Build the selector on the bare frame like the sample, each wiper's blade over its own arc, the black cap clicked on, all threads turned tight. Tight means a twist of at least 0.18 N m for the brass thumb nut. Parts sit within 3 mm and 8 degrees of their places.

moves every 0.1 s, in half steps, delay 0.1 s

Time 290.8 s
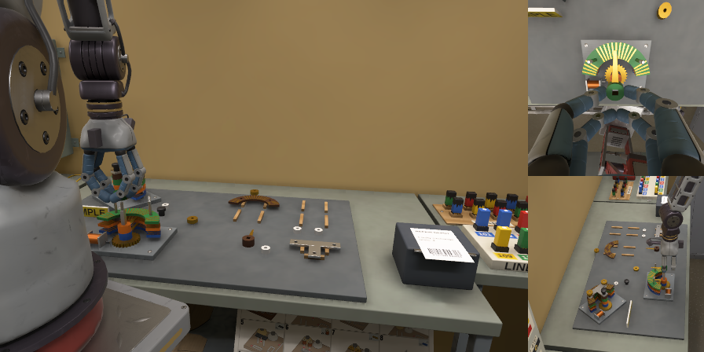C518 R430559417500600500599500487020t518481646i518518646m482506643r482494643e436414373

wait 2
R500502500
R502506499502502499500
R502510499
R500510500
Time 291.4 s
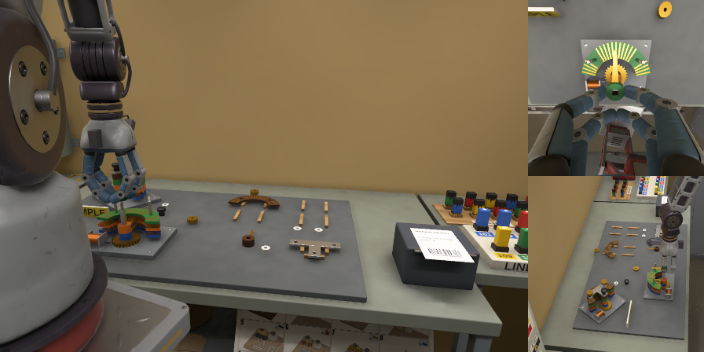C518 R430560417500600500599500487020t518481646i518518646m482506643r482494643e436414373

R500510500
R499510498
R499510498
R500510500
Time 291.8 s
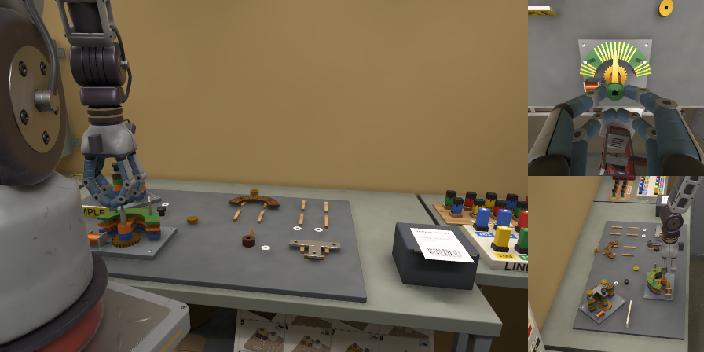C518 R430562417500600500599500487020t518481646i518518646m482506643r482494643e436415375

R500510500
R500510500
R500508500
R500510500
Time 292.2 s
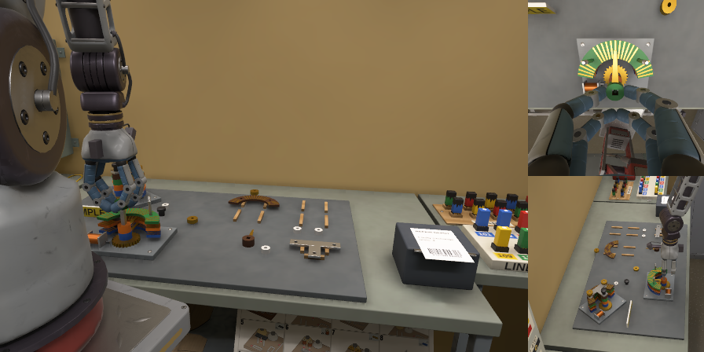C518 R430564417500600500599500487020t518481646i518518646m482506643r482494643e435417377

R500510500
R500510500
R500506500
R500504500
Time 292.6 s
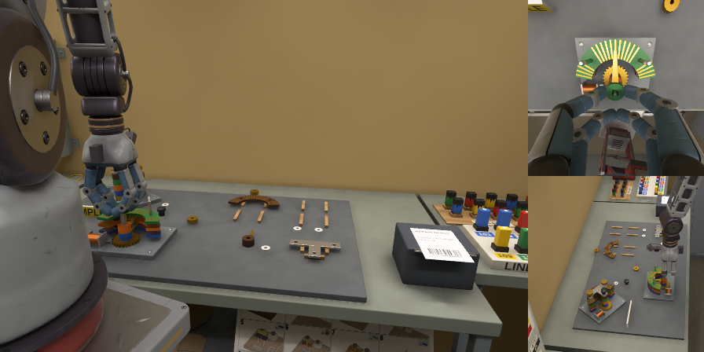C518 R430566417500600500599500487020t518481646i518518646m482506643r482494643e435418379

hold
hold
hold
R500516500
